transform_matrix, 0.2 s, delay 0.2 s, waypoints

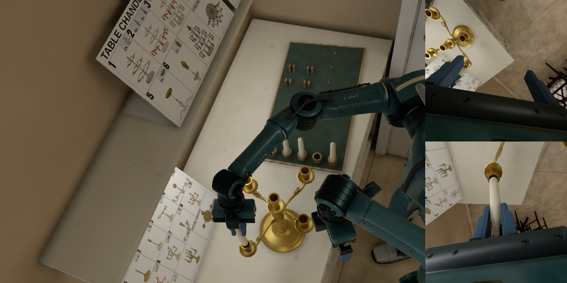R 618 -23 359, 8 24 -97, -95 31 0, 17. L 398 122 582, 0 0 -100, 0 100 0, 110. Base. Camera 525 443 1626, 7 -52 -85, -95 22 -21
right matrix: -0.301 -0.950 0.084 0.618 -0.919 0.313 0.239 -0.023 -0.253 -0.005 -0.967 0.359; gripper: 0.017
left matrix: -1.000 -0.001 0.000 0.398 -0.001 1.000 -0.001 0.122 0.000 -0.001 -1.000 0.582; gripper: 0.110
base: 0.000 0.000 0.000

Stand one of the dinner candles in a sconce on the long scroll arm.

right matrix: -0.301 -0.950 0.083 0.616 -0.918 0.312 0.244 -0.022 -0.258 -0.003 -0.966 0.345; gripper: 0.000
base: -0.001 0.000 0.000
